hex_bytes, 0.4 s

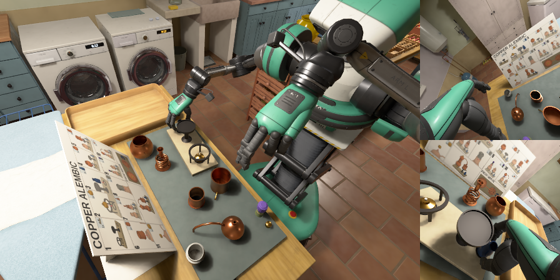R -93 636 674, 1 100 1, -85 1 -53, 41, tips 15 19 124, 24 74 125, 6 75 125, -10 40 62, -22 40 55. L 124 330 293, 0 100 0, 75 0 66, 96, tips 15 12 123, 24 -104 125, 6 -106 125, -10 -40 66, -21 -39 59. Camera 694, 4 73 68, 100 -5 0

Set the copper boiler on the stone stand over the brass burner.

7FB8116108008047E359E7FE7617FF7FE8AA8008018AA8018018078077F68078017F95C2A198017FD8F84CE8037288037FF8D98037FF8DF800800800800800800800
